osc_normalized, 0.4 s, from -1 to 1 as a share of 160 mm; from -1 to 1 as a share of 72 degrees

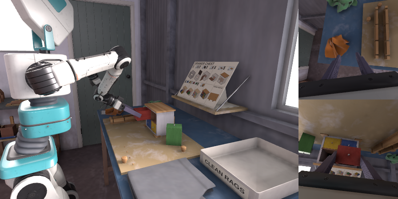R 528 -12 125, 83 -18 -53, 22 98 0, 80. L 450 363 181, 45 13 -88, 0 -99 -15, 55. Base. Camera 28 -922 448, 53 82 -22, 84 -55 0

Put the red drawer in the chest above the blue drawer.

[0.020, -0.001, -0.002, 0.000, 0.000, 0.000, -0.10, 0.000, 0.000, 0.000, 0.000, 0.000, 0.000, 0.15, 0.000, 0.000, 0.000]
